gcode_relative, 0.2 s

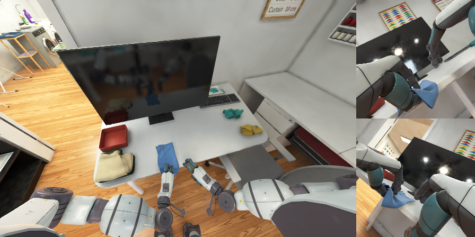R 355 -100 301, 57 40 -72, 59 41 69, 79, tips 21 8 153, 30 108 155, 6 108 155. L 370 23 291, 75 -6 -66, -66 6 -75, 7, tips 22 -45 153, 30 -72 153, 6 -73 154. Base. Head -5 48. Camera 104 -7 1073, 67 -6 -74, -9 -100 0

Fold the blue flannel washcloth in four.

T1 G91 G1 X0.0 Y0.0 Z0.0 A0.0 B0.0 C0.0 S79.3
T2 G91 G1 X2.5 Y-0.2 Z-2.0 A0.0 B0.0 C0.0 S15.9
T2 M100 (thumb) 0.1 4.5 -0.1
T2 M100 (index) -0.1 -1.5 0.8
T2 M100 (middle) 0.0 -1.3 0.1
